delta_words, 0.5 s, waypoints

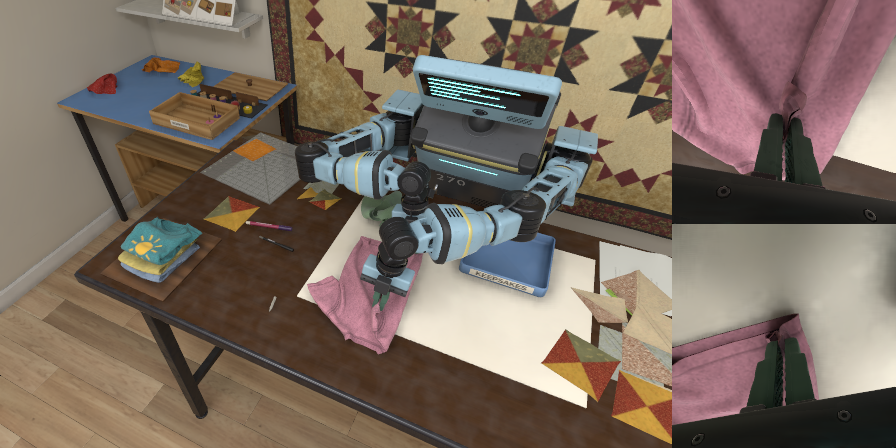R 206 865 841, 8 97 -22, 92 -16 -36, 5. L 94 861 652, -15 99 -8, 91 10 -41, 5. Base. Camera 900, -1 68 74, 100 1 0

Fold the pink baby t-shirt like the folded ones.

R right 6 down 4 near 3 tipaway 2 tipleft 2 open 11 L right 7 down 7 near 3 tipleft 2 open 12 B500500500
